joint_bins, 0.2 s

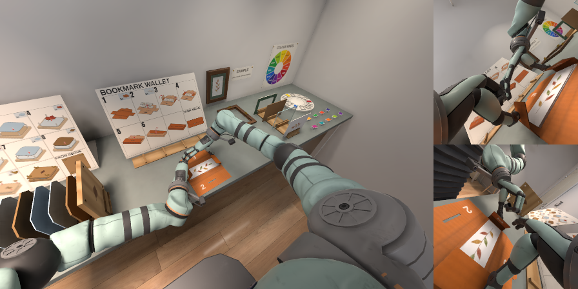R joints 45 46 -32 65 134 -94 -55, 519 -240 32, -3 21 -98, -2 98 21, 81, tips 13 -32 89, 18 110 89, 3 111 91. L joints 67 9 -91 83 -5 -79 128, 495 -163 52, 63 -30 -72, -65 31 -69, 1, tips 13 -14 104, 16 -27 66, 5 -30 61. Torso joints 251. Base. Camera 127 -47 578, 57 -41 -72, -53 -85 6

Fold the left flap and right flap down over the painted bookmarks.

130 127 124 132 121 131 134 255 128 128 128 128 128 128 128 128 128 128 125 129 124 128 129 127 5 128 128 128 128 128 128 128 128 128 128 128 128 128
